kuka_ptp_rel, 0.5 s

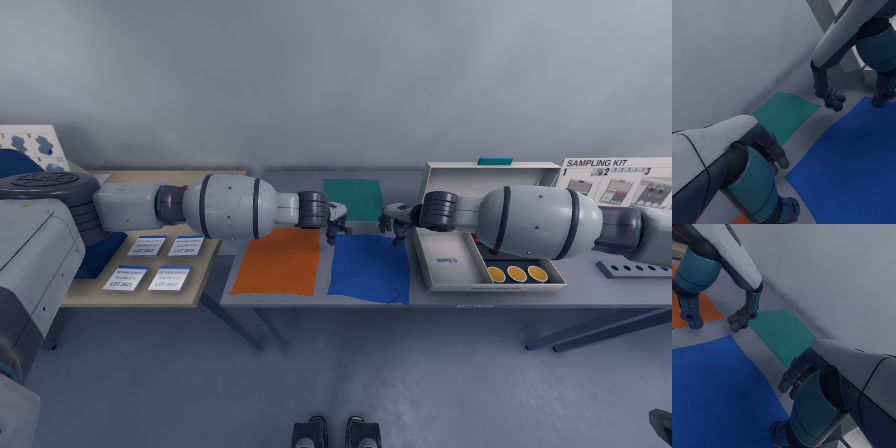R joints 84 59 -100 119 37 -49 59, 599 -187 57, -1 0 -100, 94 35 -1, 44, tips 21 26 153, 30 90 155, 6 90 155. L joints 85 38 -101 115 33 -63 74, 603 2 60, 0 0 -100, -94 34 0, 44, tips 22 -25 153, 30 -90 155, 5 -90 154. Torso joints 548. Base. Head 0 50. Camera 133 0 673, 64 0 -77, 0 -100 0

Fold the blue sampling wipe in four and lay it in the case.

R: PTP_REL {A1 -2.91, A2 1.70, A3 0.93, A4 0.95, A5 -5.15, A6 -1.81, A7 5.39}
R: GRIP(43.9)
L: PTP_REL {A1 -1.67, A2 -1.72, A3 -0.01, A4 -1.16, A5 -2.21, A6 -0.36, A7 1.07}
